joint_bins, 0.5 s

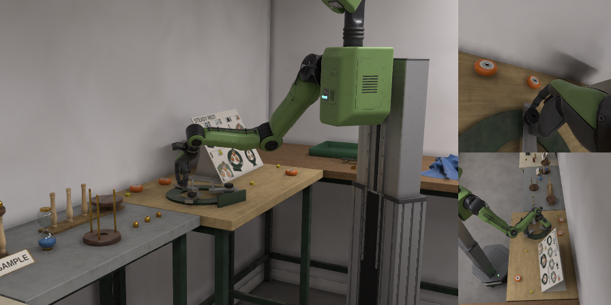R joints 12 37 85 -92 80, 460 -512 37, 0 0 -100, 6 -100 0, 15, tips 9 26 125, 22 67 126, 7 45 70, -10 41 62. Torso joints 812. Base. Camera 1032 1471 537, -35 -92 -18, -93 36 1

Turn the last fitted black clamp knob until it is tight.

128 128 128 128 128 57 127 111 131 124 145 132 128 128 128 128 128 128 128 128 128 128
